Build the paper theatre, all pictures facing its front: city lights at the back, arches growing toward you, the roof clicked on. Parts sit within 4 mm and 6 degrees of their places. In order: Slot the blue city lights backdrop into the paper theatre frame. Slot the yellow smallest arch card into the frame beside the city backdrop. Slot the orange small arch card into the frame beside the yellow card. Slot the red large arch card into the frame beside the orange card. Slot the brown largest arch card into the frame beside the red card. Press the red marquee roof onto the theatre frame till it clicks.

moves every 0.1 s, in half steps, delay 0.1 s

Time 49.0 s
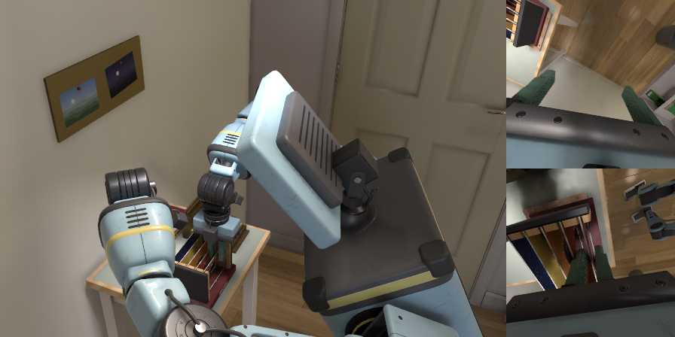C532 R479712484500600501593500462015e513629547 L446670420500600500493500400110e479632353

R492460512
R477464532
R463474549500500500522
R451480567
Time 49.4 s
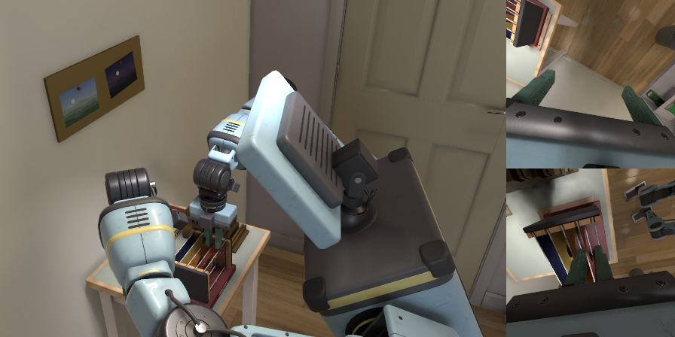C532 R475704489500600501593500462018e517627549 L446670420500600500493500400110e479632353

R443484579
R439486583e516520522
R439488581e510522518
R439490581
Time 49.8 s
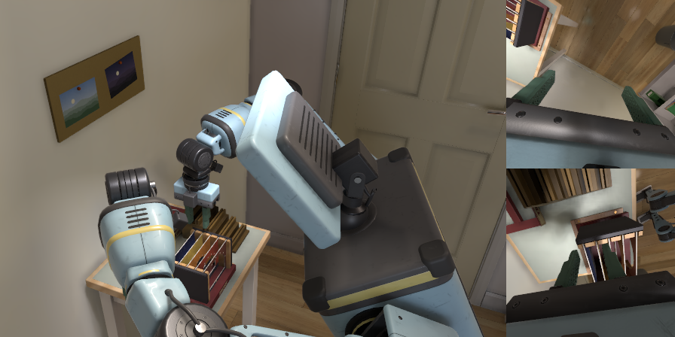C532 R463700506501600501593500462037e521630554 L446670420500600500493500400110e479632353

R441492583
R440502585
R443518583
R447536579
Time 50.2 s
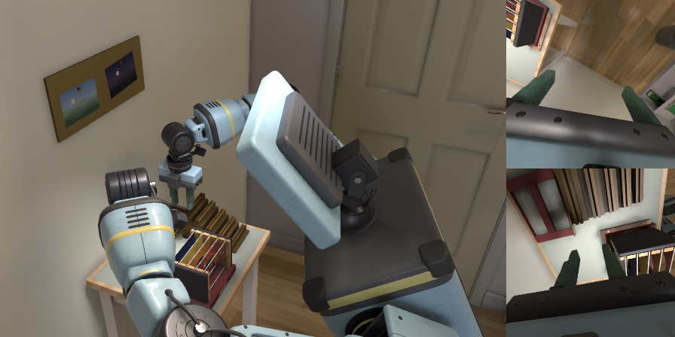C532 R450700525501600500593499462037e521633556 L446670420500600500493500400110e479632353

R453550575
R459564569
R463572563
R469572555
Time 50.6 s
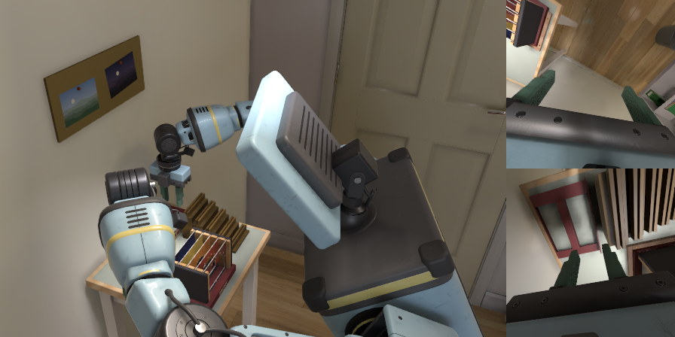C532 R440711541501600500593499462037e516640555 L446670420500600500493500400110e479632353

R475566546
R481556536500500502500
R486544528
R490530518
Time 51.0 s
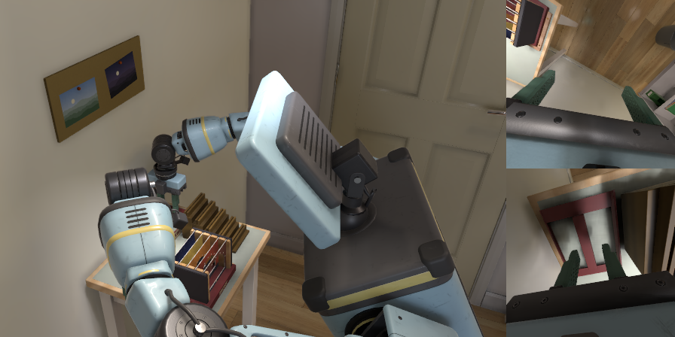C532 R436725550500600500593500462037e511648553 L446670420500600500493500400110e479632353

R494518510
R498508504
R498502502
hold
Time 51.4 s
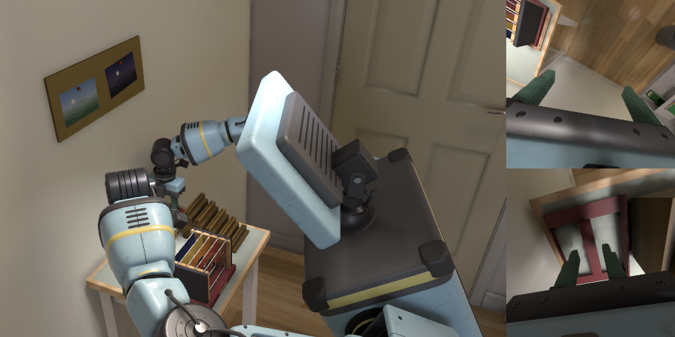C532 R434728552500600500593500463037e509651552 L446670420500600500493500400110e479632353

R500500500
R500502500
R500510498
R498520494
R498528494
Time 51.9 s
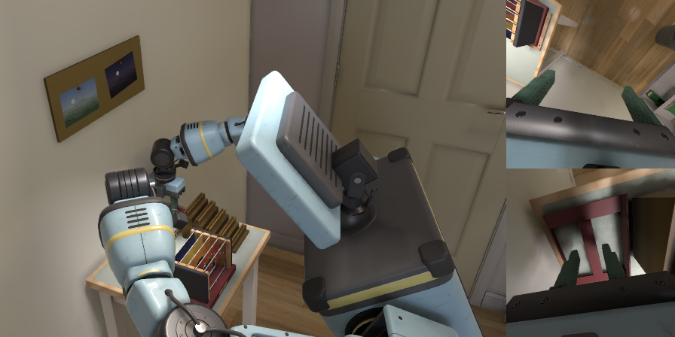C532 R434729552500600500593500462037e509652552 L446670420500600500493500400110e479632353

R498530496
R498526498
R500518500
R500508500
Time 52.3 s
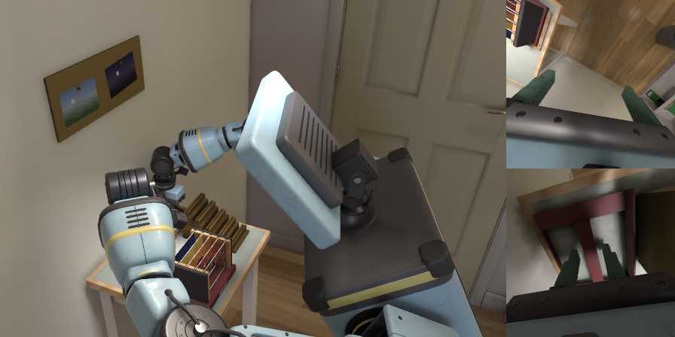C532 R434735551500600500593500463037e507655551 L446670420500600500493500400110e479632353

hold
hold
R500500502500500500463
hold
hold
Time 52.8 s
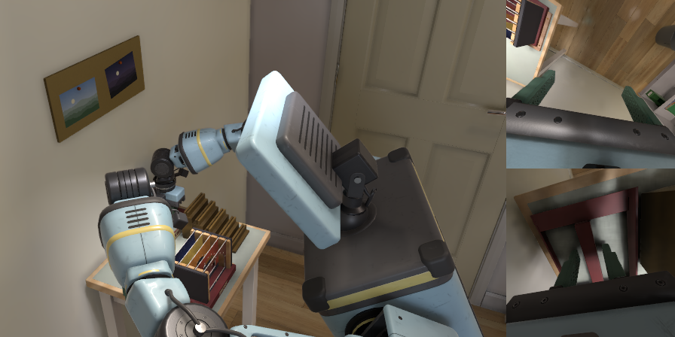C532 R434736552500600500593500463037e507655550 L446670420500600500493500400110e479632353

hold
hold
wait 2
R500492498
R500480498
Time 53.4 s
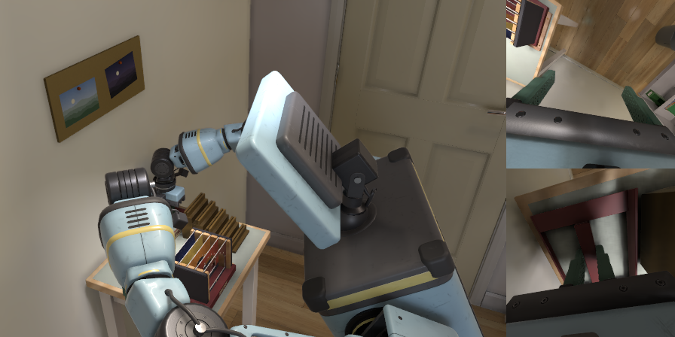C532 R434736552500600500593500463019e507655550 L446670420500600500493500400110e479632353

R496460490
R492442478500500498500
R487428464
R483420452500500496500
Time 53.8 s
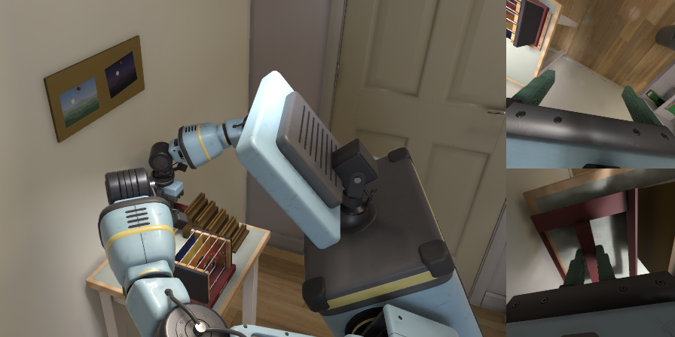C532 R433728549500600500593500462019e507651550 L446670420500600500493500400110e479632353

R485418444
R491422438498500496500
R509434428
R527450420498500496500
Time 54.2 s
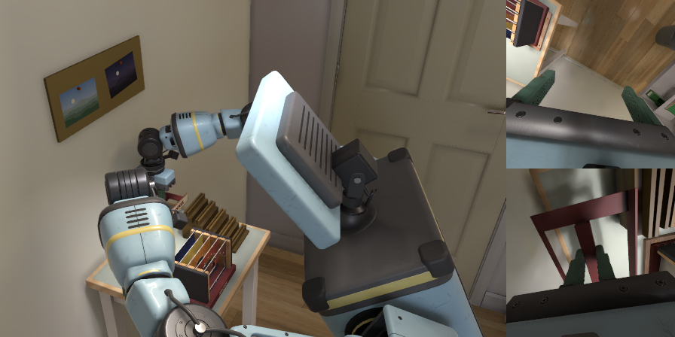C532 R430711537503600500593497462019e505643545 L446670420500600500493500400110e479632353

R543464417
R555476417
R563488419
R567496421e518486512
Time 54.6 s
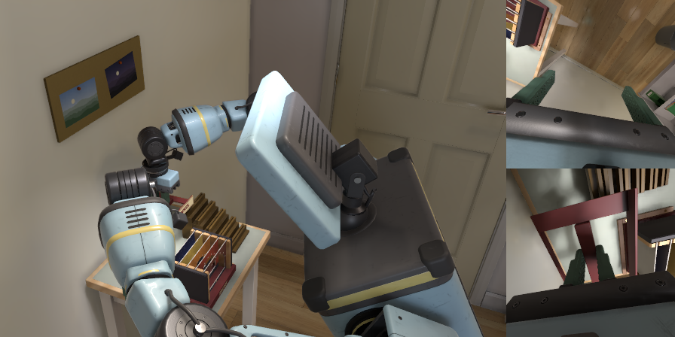C532 R438702519504600500593496462019e508634546 L446670420500600500493500400110e479632353

R569500423
R571502425
R567502431
R559504437498498498500
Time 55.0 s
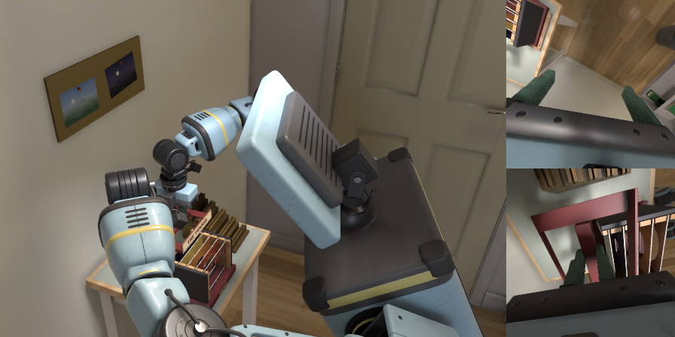C532 R453702502504600500593496462019e512631548 L446670420500600500493500400110e479632353

R547502449
R537502461
R524500474
R514500484
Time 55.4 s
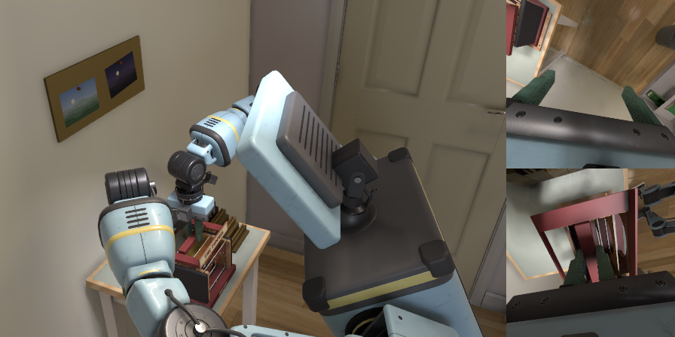C532 R464703491505600500593495463019e513628546 L446670420500600500493500400110e479632353

R506500492
R502500498
hold
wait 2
R500506500
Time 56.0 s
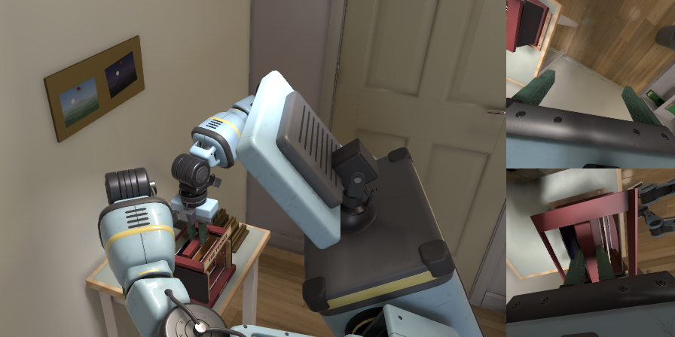C532 R466703489505600499593495463019e513627546 L446670420500600500493500400110e479632353

R502512500500502500500
R504514500
R504512498
R504508498
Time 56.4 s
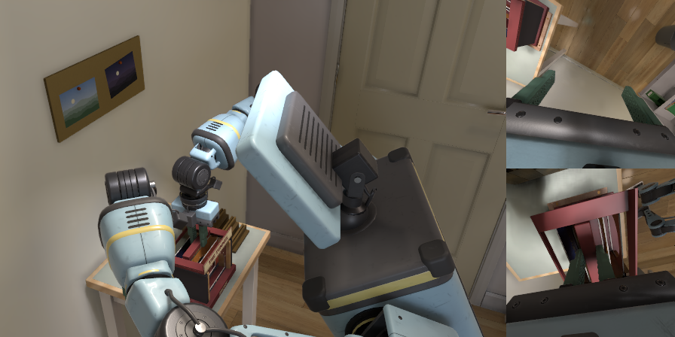C532 R467705489505600499592495462019e512628546 L446670420500600500493500400110e479632353

R506502498
R506500498
R504500498
R504502498502500504500
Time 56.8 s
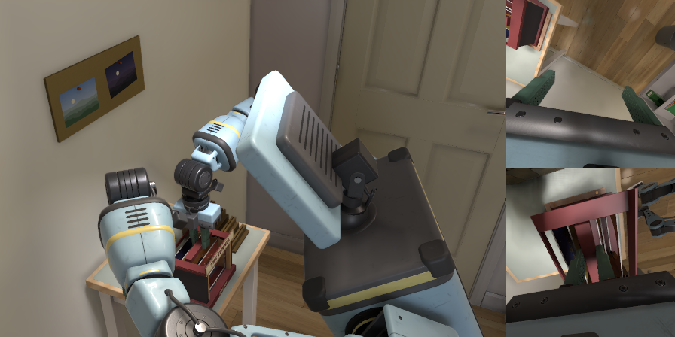C532 R468706488505600499592495462019e512628546 L446670420500600500493500400110e479632353

R504504498502500506500
R502504498502500504500
R502504500500500502500
hold
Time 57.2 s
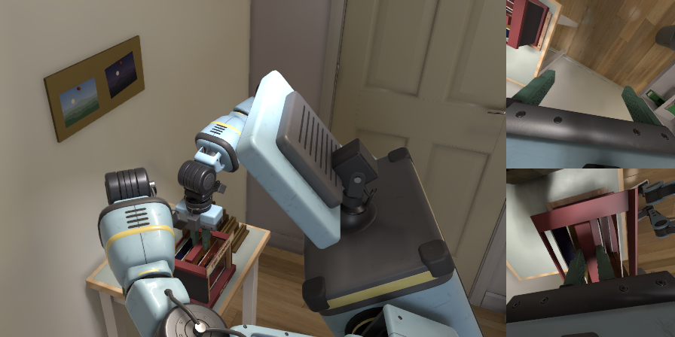C532 R468707488501600501593499462019e513627546 L446670420500600500493500400110e479632353

hold
hold
R500504500
R500508500
R500512500
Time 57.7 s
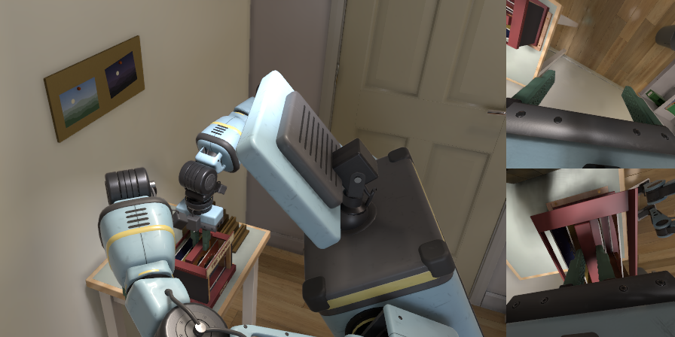C532 R468707488500600501593500462019e513627546 L446670420500600500493500400110e479632353

R500516500
R500518500
R500518500
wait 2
R500510500
R500502500
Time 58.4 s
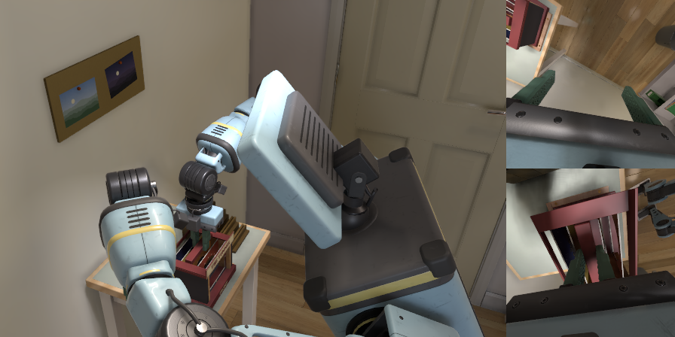C532 R468707488500600501593500462019e513628546 L446670420500600500493500400110e479632353

R500498500
hold
hold
R500500500500500498511
hold
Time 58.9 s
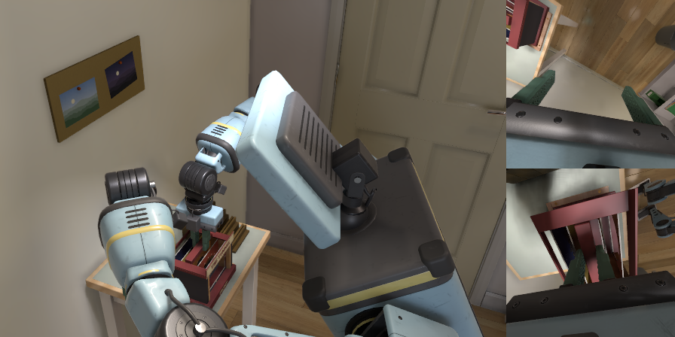C532 R468707488500600501593500462019e513627546 L446670420500600500493500400110e479632353

hold
hold
R502492498
R502480498
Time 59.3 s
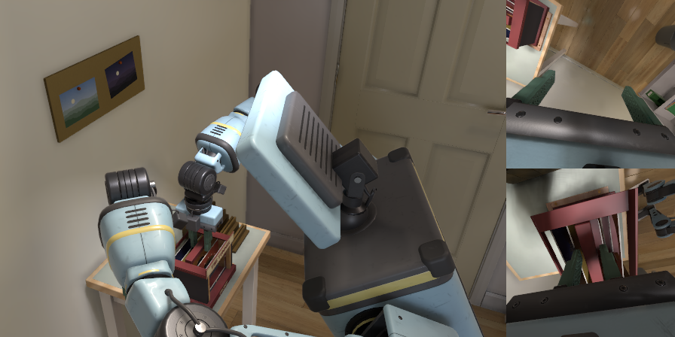C532 R468707488501600501593499462030e513627546 L446670420500600500493500400110e479632353

R500462500
R502444500500500500540
R516428494500500500540e522476504
R528420489500500500540e526474504
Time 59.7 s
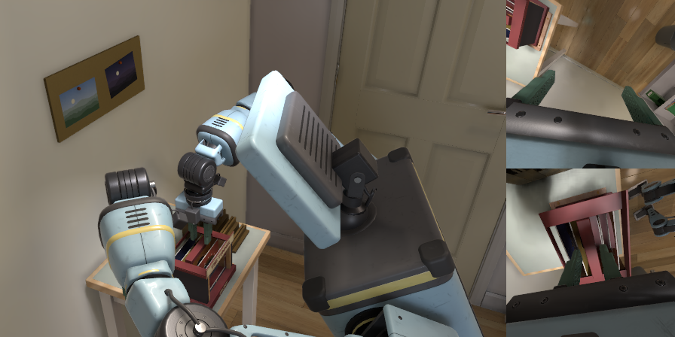C532 R468699488501600501593499462034e515624546 L446670420500600500493500400110e479632353

R540426485502500500532
R544438483
R540454485
R532468489
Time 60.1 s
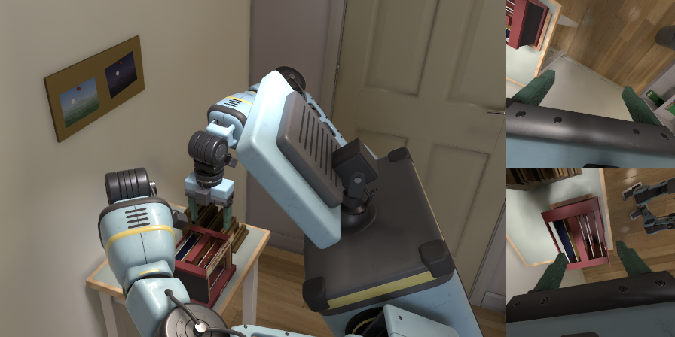C532 R476683485501600501593500462080e521618547 L446670420500600500493500400110e479632353

R524478492
R514486494
R506494496
hold
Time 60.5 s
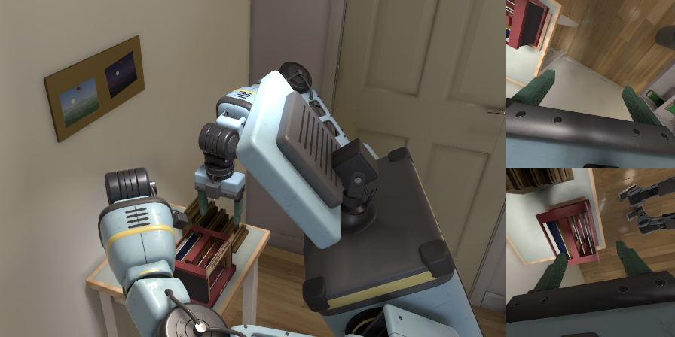C532 R482678483501600501593500462080e524615547 L446670420500600500493500400110e479632353

R500500500
hold
hold
hold
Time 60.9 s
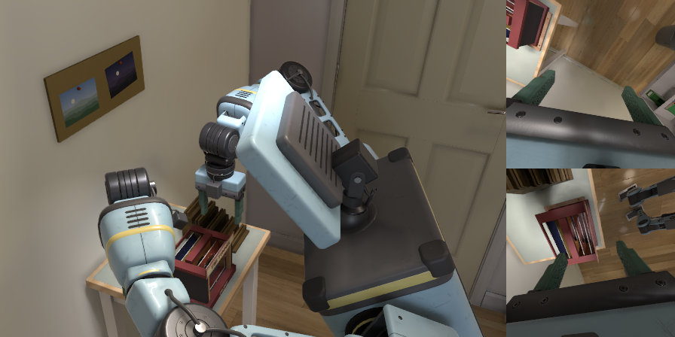C532 R482677483501600501593500462080e524615546 L446670420500600500493500400110e479632353

hold
hold
hold
hold
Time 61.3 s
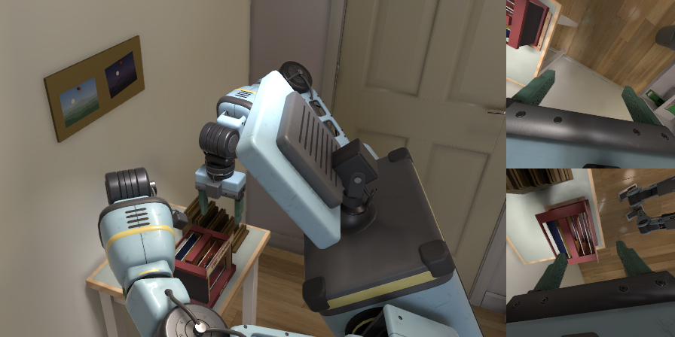C532 R482677483501600501593500462080e524615546 L446670420500600500493500400110e479632353

done
